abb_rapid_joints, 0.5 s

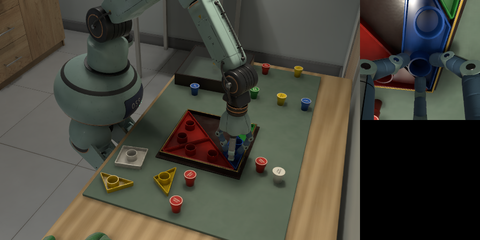R joints 22 38 93 5 41 -4, 480 -207 47, 0 0 -100, 93 -37 0, 33, tips 0 -24 146, 21 12 146, -21 13 146. Torso joints 239. Base. Camera 675 -1141 857, -29 75 -59, 93 37 0
MoveAbsJ [22.1,37.5,92.6,5.0,41.3,-3.9], vmax, fine, tool0;
g_MoveTo 32.6;
Set_thumb [0.0,-24.4,145.9];
Set_index [20.6,11.6,146.0];
Set_middle [-21.3,12.8,146.1];
Set_torso [239.4];
Set_base [0.0,0.0,0.0];

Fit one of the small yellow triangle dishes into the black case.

MoveAbsJ [29.7,30.8,100.1,6.8,40.9,-12.3], vmax, fine, tool0;
g_MoveTo 46.1;
Set_thumb [0.0,-30.9,145.9];
Set_index [27.1,15.3,146.1];
Set_middle [-27.0,15.4,146.2];
